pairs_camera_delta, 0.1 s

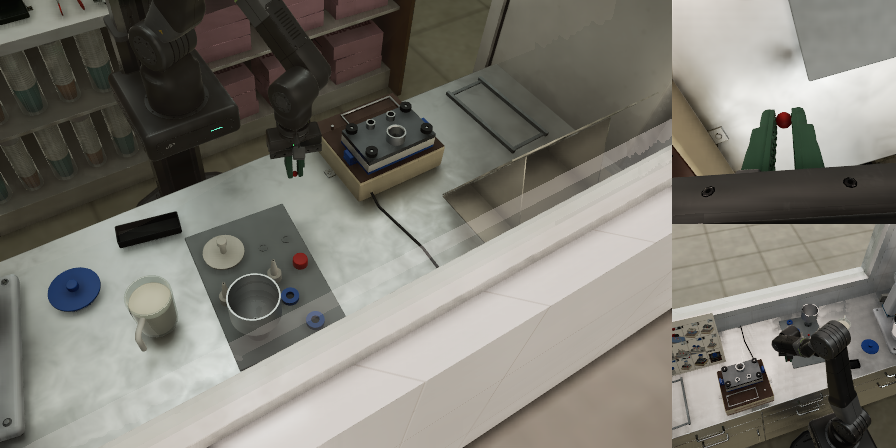R -92 -119 1326, -4 61 79, -97 18 -18, 12. Base. Camera 1099, 3 -60 -80

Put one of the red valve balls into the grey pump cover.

position x=+48 y=-49 z=-3 rotation rx=+0.3 ry=+0.0 rz=-0.1 grip=-12 | base forward=+0 left=+0 turn_left=+0.0
